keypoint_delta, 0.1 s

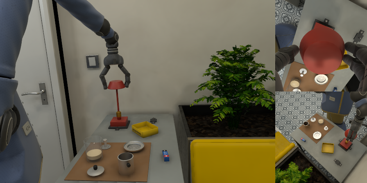R -137 212 1159, 1 100 1, 97 -1 23, 98, tips 0 -60 177, 15 60 178, -15 61 178. Base. Camera 1279, -1 22 98, 100 6 0

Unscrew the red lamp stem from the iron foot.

R500501501484499541515501458t500493500i500507500m500507500 B500500500
